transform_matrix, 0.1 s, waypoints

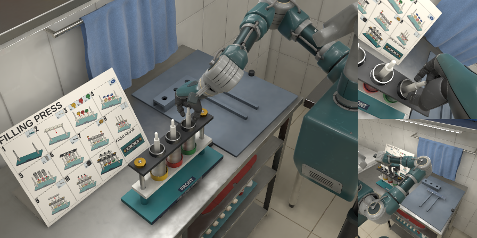R 435 124 225, 0 -1 -100, 100 -1 0, 14, tips 15 27 124, 15 68 126, 6 43 72, -10 40 66, -21 39 59. Base. Camera -121 808 1036, 48 -55 -68, -76 -65 -1
matrix: 0.013 1.000 -0.001 0.435 1.000 -0.013 -0.009 0.124 -0.009 -0.001 -1.000 0.225; gripper: 0.014; thumb: 0.015 0.027 0.124; index: 0.015 0.068 0.126; middle: 0.006 0.043 0.072; ring: -0.010 0.040 0.066; little: -0.021 0.039 0.059
base: 0.000 0.000 0.000

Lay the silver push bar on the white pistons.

matrix: 0.014 1.000 0.000 0.435 1.000 -0.014 -0.008 0.124 -0.008 0.001 -1.000 0.252; gripper: 0.015; thumb: 0.015 0.026 0.124; index: 0.015 0.067 0.126; middle: 0.006 0.043 0.074
